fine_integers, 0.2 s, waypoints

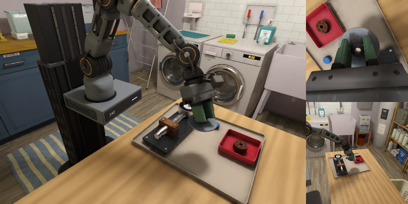R 606 -65 152, 49 -24 -84, -44 -90 0, 27. Base. Camera 709 -529 468, -46 73 -52, 84 54 2
60632,-6477,15161,28215,-6498,8404,2663,0,0,0

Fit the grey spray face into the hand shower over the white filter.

57842,-2071,15243,28542,-5660,8491,2221,-24,1,1
